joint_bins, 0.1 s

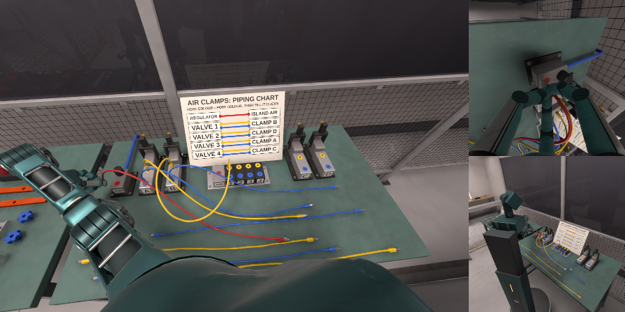R joints -23 56 56 7 -108 86, 646 164 109, 33 -46 -83, 36 -75 56, 0, tips 0 1 150, 10 6 152, -10 6 152. Torso joints 649. Base. Head -34 51. Camera 93 -42 689, 52 -35 -78, -56 -83 0

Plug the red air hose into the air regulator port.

128 128 125 121 127 122 73 128 128 128 128 128 128 128 128 128 128 128 128 128 128 128
